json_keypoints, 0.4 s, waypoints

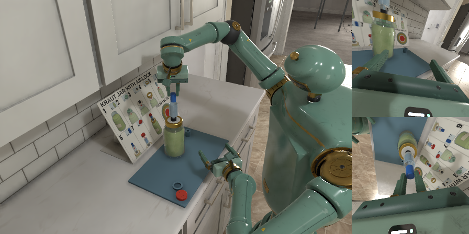R 501 -215 1227, 0 -31 -95, 100 -1 1, 22. L 339 -120 1011, 34 -94 0, -94 -34 0, 110. Base. Camera 493 724 1730, 0 -84 -55, -100 1 -2
{"right": {"points": [500.0, -178.3, 1341.4, 479.7, -215.2, 1227.1, 521.5, -215.4, 1227.4]}, "left": {"points": [297.9, -7.6, 1010.4, 277.6, -142.6, 1010.5, 399.8, -98.3, 1011.0]}, "base": [0.0, 0.0, 0.000]}

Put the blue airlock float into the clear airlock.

{"right": {"points": [500.4, -178.0, 1314.7, 486.0, -214.8, 1200.4, 516.2, -215.0, 1200.6]}, "left": {"points": [298.1, -7.9, 1010.3, 277.8, -142.9, 1010.4, 400.1, -98.7, 1010.8]}}
